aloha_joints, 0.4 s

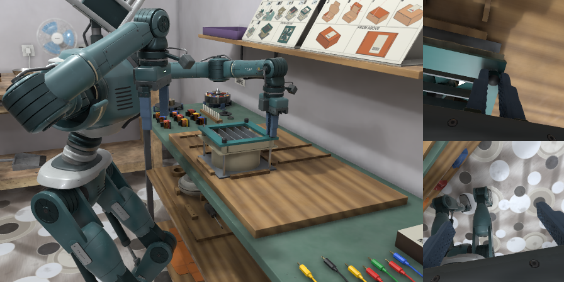R joints 113 68 -75 126 -60 113 -114, 300 -268 1099, 0 0 -100, 0 -100 0, 110. L joints 90 22 -81 71 -93 98 81, 557 119 959, 0 0 -100, 53 -85 0, 15. Torso joints 349. Base. Camera 586 -1072 1333, -18 93 -33, 98 19 1
[1.565, 0.389, -1.415, 1.240, -1.629, 1.714, 1.409, 0.14, 1.980, 1.187, -1.317, 2.201, -1.039, 1.968, -1.998, 1.00, 0.349, 0.000, 0.000, 0.000]

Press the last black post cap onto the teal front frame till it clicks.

[1.571, 0.388, -1.412, 1.237, -1.625, 1.720, 1.408, 0.24, 1.980, 1.188, -1.317, 2.202, -1.039, 1.968, -1.998, 1.00, 0.349, 0.000, 0.000, 0.001]
